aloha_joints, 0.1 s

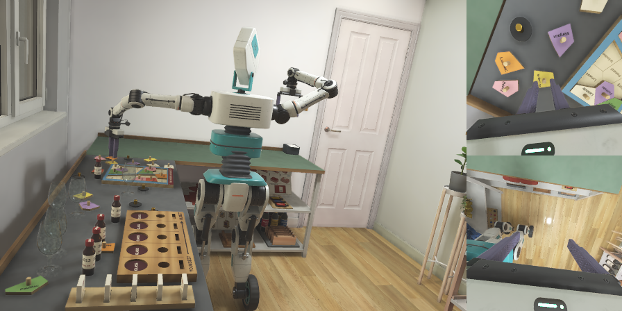R joints 17 124 12 115 -47 101 -152, 282 -373 423, 0 0 -100, 0 -100 0, 128. L joints 96 84 -124 64 -77 66 107, 344 674 56, 0 0 -100, -76 -65 0, 31. Torso joints 375. Base. Camera -1830 495 614, 94 -25 -22, -22 -97 13
[1.682, 1.470, -2.163, 1.121, -1.338, 1.147, 1.872, 0.24, 0.305, 2.160, 0.203, 2.014, -0.816, 1.754, -2.657, 1.00, 0.375, 0.000, 0.000, 0.000]

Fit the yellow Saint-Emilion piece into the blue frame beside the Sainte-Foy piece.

[1.666, 1.462, -2.168, 1.114, -1.325, 1.129, 1.867, 0.24, 0.304, 2.161, 0.204, 2.014, -0.816, 1.754, -2.657, 1.00, 0.375, 0.000, 0.000, 0.000]
